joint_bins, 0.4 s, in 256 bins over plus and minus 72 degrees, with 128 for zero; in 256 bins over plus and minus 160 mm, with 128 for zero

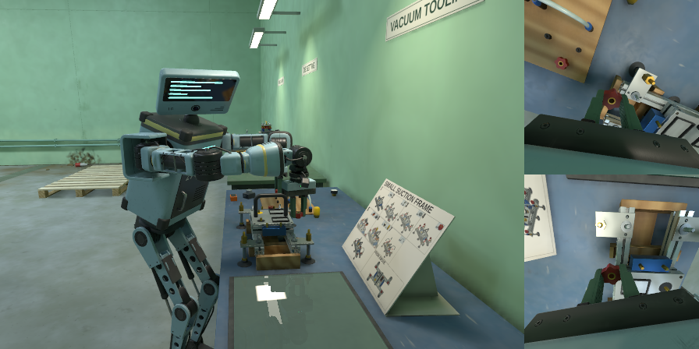R joints 110 21 -86 59 88 -94 -95, 627 -178 149, -1 0 -100, -73 -68 0, 28. L joints 111 33 -88 108 -88 92 112, 451 117 145, 0 0 -100, 60 -80 0, 28. Torso joints 458. Base. Camera 931 -1282 529, -36 91 -20, 93 37 -1

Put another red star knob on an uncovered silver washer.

128 128 128 128 128 128 128 0 128 128 128 128 128 128 128 0 128 130 116 124
